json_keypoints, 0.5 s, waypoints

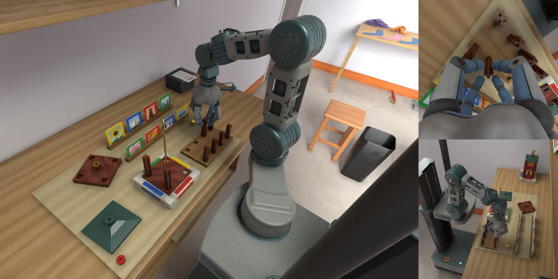R 431 -188 108, 0 0 -100, -6 100 0, 31, tips 0 -25 157, 24 0 157, 0 25 158, -25 0 157. Base. Camera 31 381 655, 40 -61 -68, -80 -60 8
{"arm": {"points": [430.6, -188.6, 227.8, 432.0, -213.7, 107.7, 429.0, -163.2, 107.8], "thumb": [0.0, -24.9, 157.5], "index": [24.4, 0.0, 157.2], "middle": [0.0, 24.7, 157.6], "ring": [-25.1, 0.0, 156.9]}, "base": [0.0, 0.0, 0.000]}

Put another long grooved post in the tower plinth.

{"arm": {"points": [431.0, -187.9, 228.0, 431.7, -204.2, 108.1, 429.8, -172.6, 108.0], "thumb": [0.0, -14.7, 157.6], "index": [16.6, 0.0, 157.2], "middle": [0.0, 15.0, 157.6], "ring": [-18.3, 0.0, 157.0]}, "base": [0.3, 0.0, 0.000]}
